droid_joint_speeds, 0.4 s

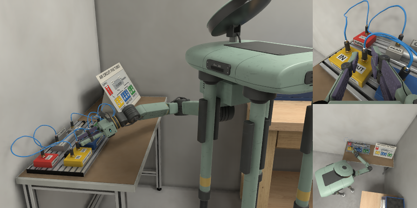R joints 9 73 -88 124 -138 38 37, 459 550 892, -2 94 -34, 100 2 0, 28. Torso joints 599. Base. Camera -723 735 1462, 86 -40 -33, -43 -90 -2

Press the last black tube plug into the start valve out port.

[0.26, 0.26, 0.25, 0.37, 0.33, 0.43, 0.21, 0.44, 0.002, 0.000, 0.000, 0.000]
